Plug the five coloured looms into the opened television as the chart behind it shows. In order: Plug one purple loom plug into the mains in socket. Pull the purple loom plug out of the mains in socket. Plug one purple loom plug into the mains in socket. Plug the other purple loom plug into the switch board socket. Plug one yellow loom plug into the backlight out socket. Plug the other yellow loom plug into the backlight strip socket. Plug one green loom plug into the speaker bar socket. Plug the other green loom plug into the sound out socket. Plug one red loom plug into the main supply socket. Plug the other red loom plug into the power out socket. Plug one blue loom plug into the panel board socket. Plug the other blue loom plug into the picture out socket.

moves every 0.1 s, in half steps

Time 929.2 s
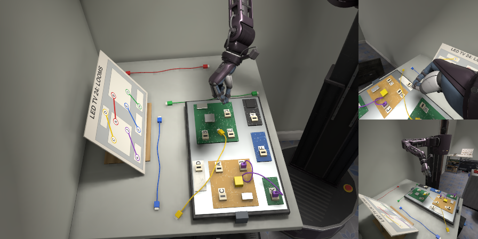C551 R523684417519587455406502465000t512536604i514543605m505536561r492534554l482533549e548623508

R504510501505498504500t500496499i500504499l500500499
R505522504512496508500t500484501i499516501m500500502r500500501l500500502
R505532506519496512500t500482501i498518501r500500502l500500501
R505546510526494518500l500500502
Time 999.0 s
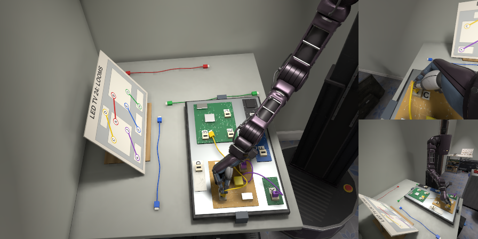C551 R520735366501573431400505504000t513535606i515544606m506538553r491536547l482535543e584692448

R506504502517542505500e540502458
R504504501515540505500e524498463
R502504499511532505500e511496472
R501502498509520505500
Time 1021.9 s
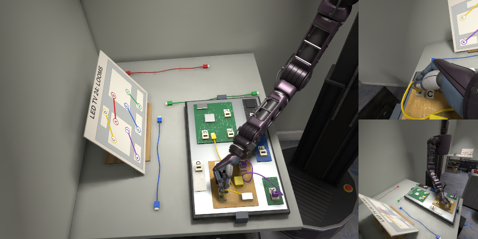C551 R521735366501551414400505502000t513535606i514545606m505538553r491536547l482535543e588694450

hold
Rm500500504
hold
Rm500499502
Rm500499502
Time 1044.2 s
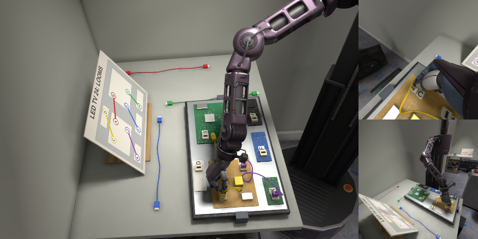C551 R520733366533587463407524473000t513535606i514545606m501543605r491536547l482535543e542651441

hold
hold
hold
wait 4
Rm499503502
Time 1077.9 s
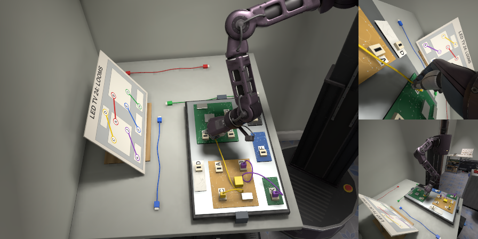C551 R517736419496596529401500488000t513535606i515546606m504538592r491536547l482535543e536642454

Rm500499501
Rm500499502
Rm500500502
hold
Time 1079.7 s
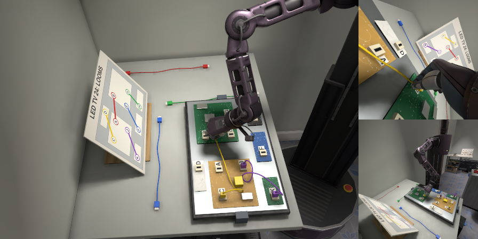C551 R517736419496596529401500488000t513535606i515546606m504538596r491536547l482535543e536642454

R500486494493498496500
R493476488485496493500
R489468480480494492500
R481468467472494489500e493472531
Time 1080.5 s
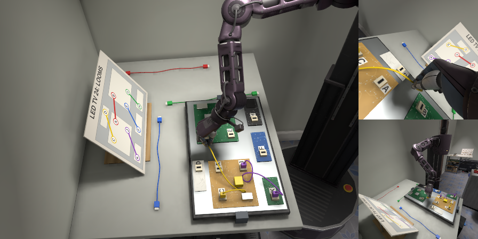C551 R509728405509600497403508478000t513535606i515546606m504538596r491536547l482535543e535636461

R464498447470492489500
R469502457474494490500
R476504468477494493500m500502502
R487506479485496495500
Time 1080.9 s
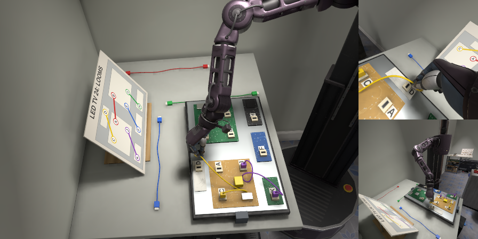C551 R502728396517596479405510472000t513535606i515546606m504538596r491536547l482535543e535639459

R493504488490498497500
Rm500502502
hold
hold
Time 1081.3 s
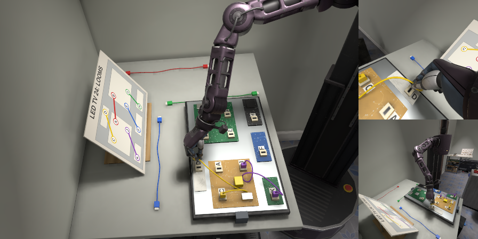C551 R501729394518595475405511470000t513535606i515546606m504538597r491536547l482535543e536640458

R502498501m500502502
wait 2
Rm500502502
hold
Rm500502502
Rm499506504
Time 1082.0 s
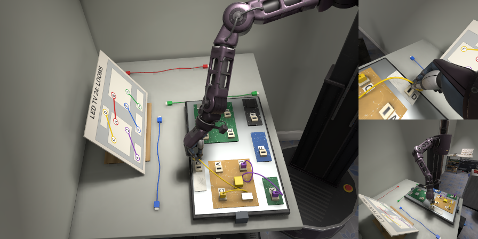C551 R501729394518595475405510471000t513535606i515546606m504539598r491536547l482535543e536640458

hold
hold
Rm500504503
hold
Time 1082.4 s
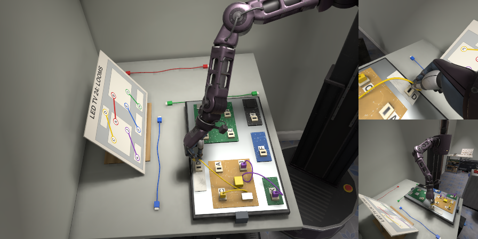C551 R501729394518595475405510471000t513535606i515546606m503545602r491536547l482535543e536640458

Rm501504503
Rm501504502
Rm501504502
Rm500503502
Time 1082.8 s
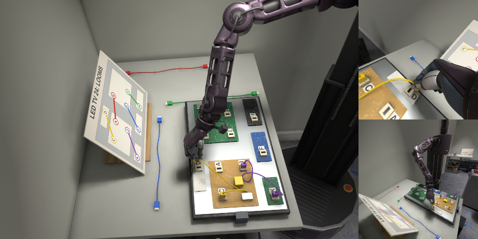C551 R501729394518595475405510471000t513535606i515546606m504547604r491536547l482535543e536640458

Rm499502502
Rm499500501
Rm499498501
Rm499496500
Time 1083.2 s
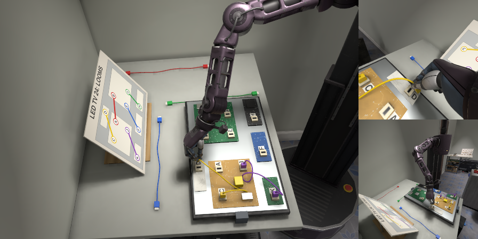C551 R501729394518595475405510471000t513534606i515546606m503549606r491536547l482535543e536640458

Rm499496500
Rm500496499
Rm501497498
Rm501499499
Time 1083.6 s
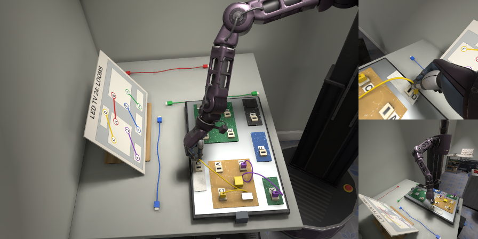C551 R501729394518595475405510471000t513534606i515546606m503545605r491536547l482535543e536640458

Rm501502499
Rm501504500
Rm501504500
Rm501505502
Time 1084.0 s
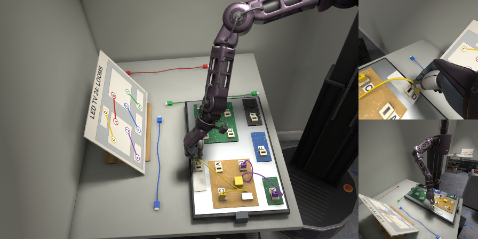C551 R501729394518595475405510471000t513534606i515546606m504548604r491536547l482535543e536640458

Rm499504502
Rm499501502
Rm499498500
Rm500497499
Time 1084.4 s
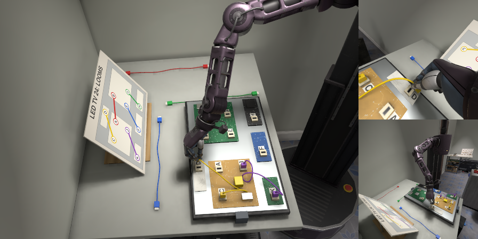C551 R501729394518595475405510471001t513534606i515546606m503550606r491536547l482535543e536640458

Rm500496499
Rm500495498
Rm500494498
hold
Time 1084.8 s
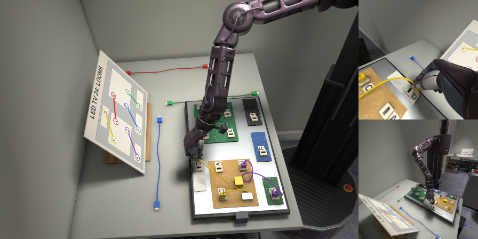C551 R501729394518595475405510471000t513534606i515546606m503545604r491536547l482535543e536640458

hold
Rm500502500
Rm500506502
hold
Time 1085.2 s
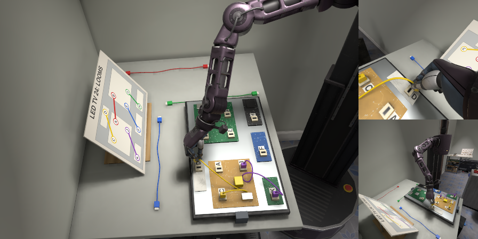C551 R501729394518595475405510471000t513534606i515546606m503546604r491536547l482535543e536640458

Rm500507503
Rm500507503
hold
Rm500499500
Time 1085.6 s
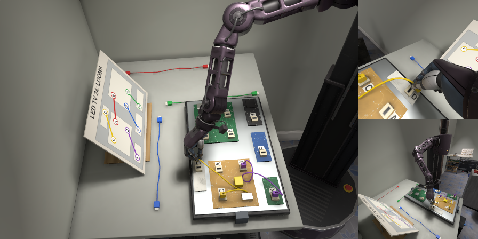C551 R501729394518595475405510471003t513534606i515546606m503554607r491536547l482535543e536640458

Rm500496498
Rm500495498
hold
Rm500496499
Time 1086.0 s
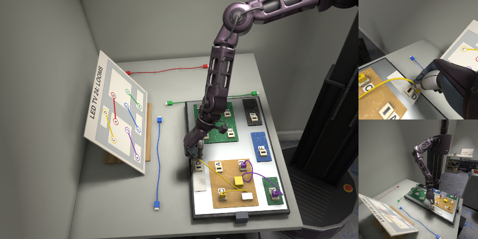C551 R501729394518595475405510471001t513534606i515546606m503549606r491536547l482535543e536640458

Rm500495498
Rm500494498
hold
Rm500498500
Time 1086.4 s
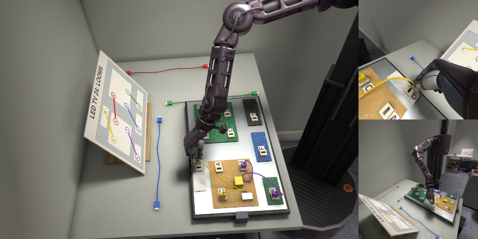C551 R501729394518595475405510471000t513534606i515546606m503543604r491536547l482535543e536640458

Rm500503502
Rm500506502
Rm500506502
Rm500506502
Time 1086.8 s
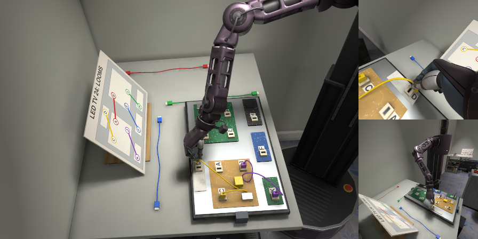C551 R501729394518595475405510471000t513534606i515546606m503548605r491536547l482535543e536640458

Rm500506502
Rm500504501
Rm500500499
Rm500497499
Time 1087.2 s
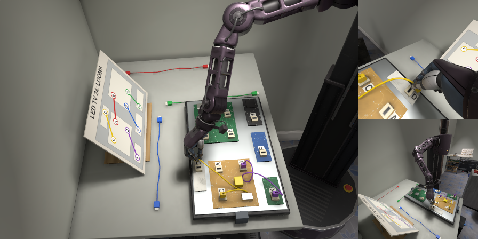C551 R501729394518595475405510471002t513534606i515546606m503552606r491536547l482535543e536640458

Rm500496499
hold
Rm500496499
Rm500495498
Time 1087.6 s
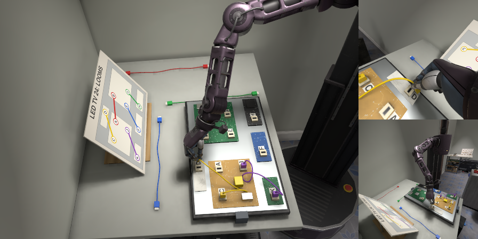C551 R501729394518595475405510471000t513534606i515546606m503548606r491536547l482535543e536640458

Rm500495498
Rm500495498
Rm500498499
Rm500503501
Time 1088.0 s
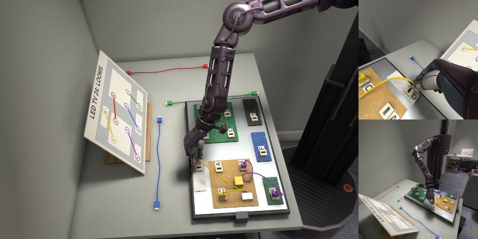C551 R501729394518595475405510471000t513534606i515546606m503543603r491536547l482535543e536640458

Rm500506502
Rm500507503
Rm501507503
Rm501506503
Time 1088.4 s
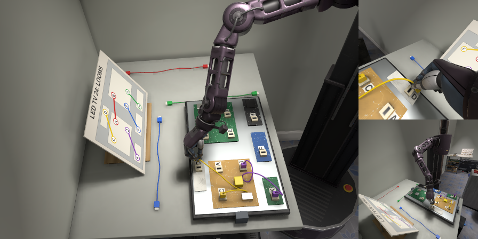C551 R501729394518595475405510471002t513534606i515546606m504551607r491536547l482535543e536640458

Rm500503501
Rm499498499
Rm499495498
hold
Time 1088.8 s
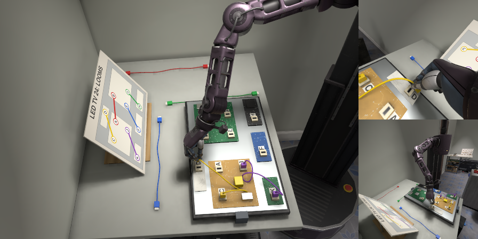C551 R501729394518595475405510471001t513534606i515546606m503550606r491536547l482535543e536640458

hold
Rm500496498
Rm501495498
Rm501495497
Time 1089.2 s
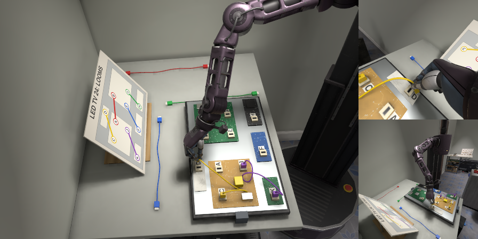C551 R501729394518595475405510471000t513534606i515546606m504546604r491536547l482535543e536640458

hold
Rm501500500
Rm500503502
hold
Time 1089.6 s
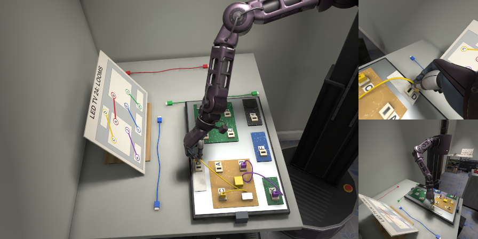C551 R501729394518595475405510471000t513534606i515546606m504545604r491536547l482535543e536640458

Rm499504502
Rm498505503
Rm498507503
hold
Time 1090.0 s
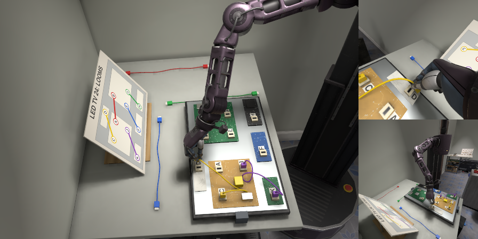C551 R501729394518595475405510471002t513534606i515546606m502551607r491536547l482535543e536640458

Rm500503500
Rm501493497
hold
Rm501493497
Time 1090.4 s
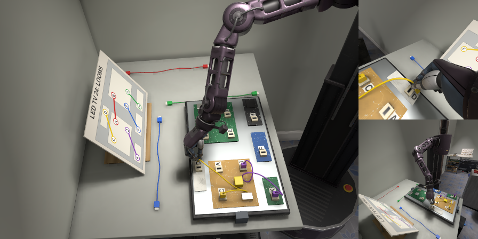C551 R501729394518595475405510471000t513534606i515546606m503547605r491536547l482535543e536640458

Rm501493496
Rm501493496
Rm501493496
Rm500498499
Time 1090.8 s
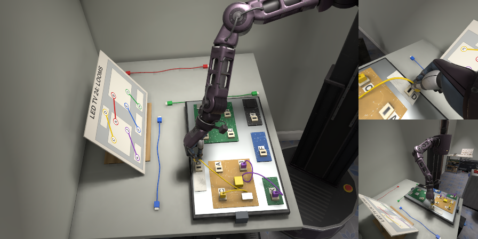C551 R501729394518595475405510471000t513534606i515546606m504541601r491536547l482535543e536640458

Rm500501501
hold
hold
R504502493498504499500
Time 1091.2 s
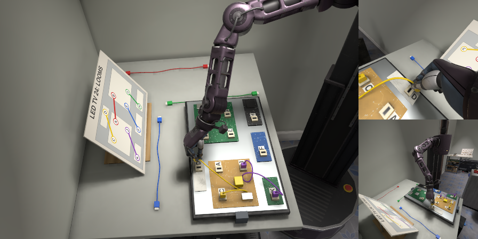C551 R501729394518595475405510471000t513534606i515546606m504542602r491536547l482535543e536640458

R507506483498508499500
R509510469496516499500
R512514462494522500500
R512520462494520500500e512526462
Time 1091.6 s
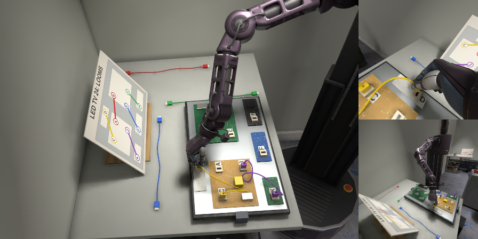C551 R502732387516594469402510482000t513534606i515546606m504542602r491536547l482535543e537644454

R509522469496516499500
R506524481498510499500
R504524493
R504518501
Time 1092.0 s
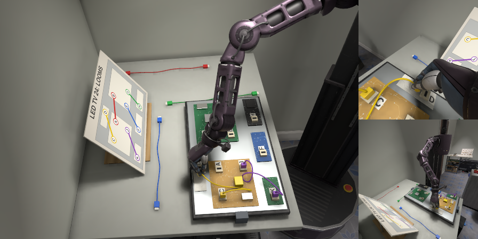C551 R503737384514593467401511488000t513534606i515546606m504542602r491536547l482535543e539648448

R502508501
hold
R504500501
hold
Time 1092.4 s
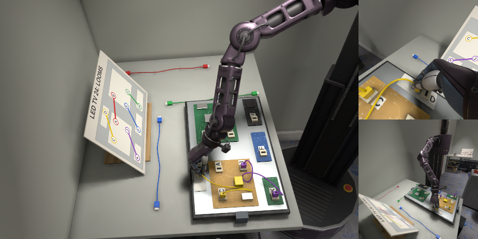C551 R503738384514593467401511488000t513534606i515546606m504542602r491536547l482535543e540649447

hold
R502498501
hold
hold
R503496503
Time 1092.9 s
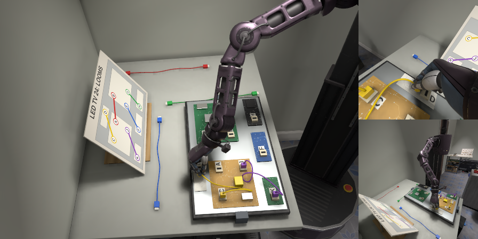C551 R503738384514593467401511488000t513534606i515546606m504542602r491536547l482535543e540649447

R503496505
R501494511
R502492515
R501490517
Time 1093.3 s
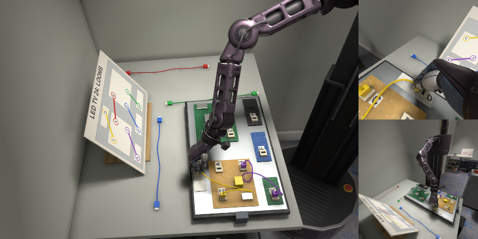C551 R503737386514593467401511488000t513534606i515546606m504542602r491536547l482535543e539648449

R500492515
R497494516
R499494516
R499496518
